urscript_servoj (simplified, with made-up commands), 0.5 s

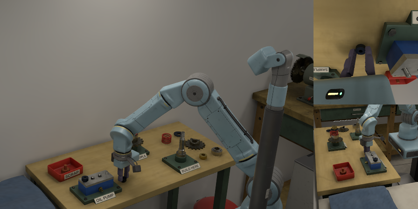R joints -31 37 7 99 -19 51 13, 489 309 24, 1 1 -100, -23 97 1, 23. Torso joints 449. Base. Camera -824 1228 1029, 71 -58 -40, -61 -79 6
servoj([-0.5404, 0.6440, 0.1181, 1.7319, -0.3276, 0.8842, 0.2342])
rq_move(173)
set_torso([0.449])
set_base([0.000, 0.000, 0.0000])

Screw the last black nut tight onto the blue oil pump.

servoj([-0.4798, 0.6261, 0.2283, 1.7117, -0.4233, 0.9491, -0.1063])
rq_move(255)
